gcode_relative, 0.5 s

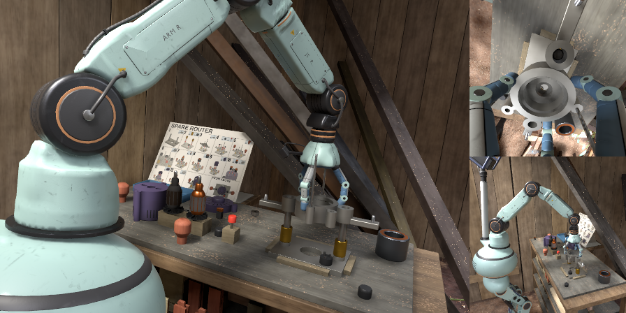R 364 -407 166, -1 -2 -100, 88 -48 0, 95, tips 0 -60 147, 42 24 147, -51 29 147. Base. Camera -543 -317 422, 97 13 -18, 15 -98 9

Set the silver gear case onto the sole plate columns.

G91 G1 X-0.4 Y0.4 Z-41.2 A0.0 B0.0 C0.0 S80.5
